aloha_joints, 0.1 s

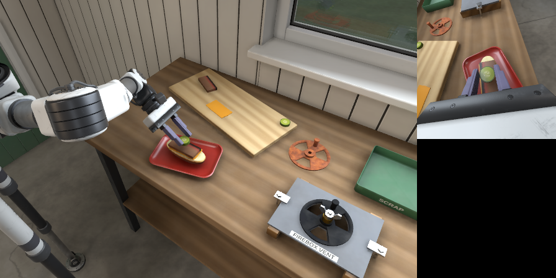R joints 77 112 -106 135 -121 97 135, 619 -244 92, 21 -73 -66, -96 -27 -1, 33. Torso joints 586. Base. Camera 260 -801 746, 45 54 -71, 75 -66 -3
[1.342, 1.963, -1.843, 2.348, -2.115, 1.684, 2.348, 0.30, 0.586, 0.000, 0.000, 0.000]

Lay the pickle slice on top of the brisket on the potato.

[1.329, 1.951, -1.862, 2.343, -2.130, 1.687, 2.359, 0.30, 0.586, 0.000, 0.000, 0.000]
